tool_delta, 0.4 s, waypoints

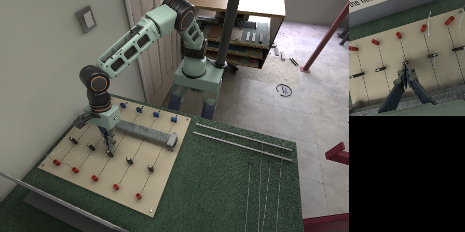R -262 586 324, -9 97 -24, -94 0 35, 0. Base. Camera 644, -2 78 62, 100 2 0

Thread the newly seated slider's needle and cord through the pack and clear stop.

R500500500500500500515 B500500500
